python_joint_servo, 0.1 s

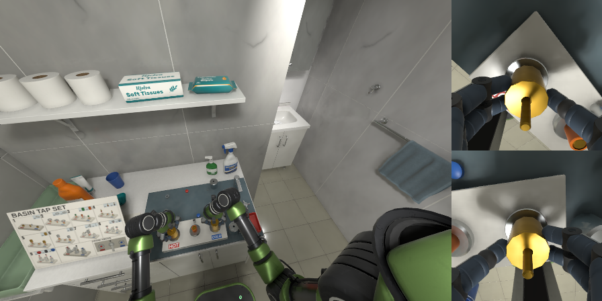R joints -21 -2 112 36 -92 121, 421 -19 1007, 0 -1 -100, -4 -100 1, 32, tips 0 -25 145, 12 23 146, -12 25 146. L joints 4 -12 122 30 -83 133, 421 190 1006, -1 1 -100, 68 -73 -1, 32, tips 0 26 144, 12 -23 145, -12 -23 146. Torso joints 781. Base. Camera 115 -15 1792, 71 -14 -69, -19 -98 0
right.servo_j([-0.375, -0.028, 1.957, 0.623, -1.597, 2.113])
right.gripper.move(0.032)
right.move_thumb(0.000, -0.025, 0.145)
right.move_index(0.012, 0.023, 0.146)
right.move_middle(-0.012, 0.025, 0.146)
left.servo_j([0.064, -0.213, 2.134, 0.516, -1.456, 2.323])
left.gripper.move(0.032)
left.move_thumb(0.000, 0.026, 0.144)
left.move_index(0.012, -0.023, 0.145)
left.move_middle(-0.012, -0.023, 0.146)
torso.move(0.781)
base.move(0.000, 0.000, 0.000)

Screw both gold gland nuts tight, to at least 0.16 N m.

right.servo_j([-0.447, -0.110, 2.043, 0.340, -1.315, 2.627])
right.gripper.move(0.017)
right.move_thumb(0.000, 0.009, 0.129)
right.move_index(0.012, -0.002, 0.136)
right.move_middle(-0.012, -0.003, 0.135)
left.servo_j([0.114, -0.121, 2.052, 0.711, -1.789, 1.881])
left.gripper.move(0.017)
left.move_thumb(0.000, -0.004, 0.131)
left.move_index(0.012, -0.002, 0.138)
left.move_middle(-0.012, -0.001, 0.138)
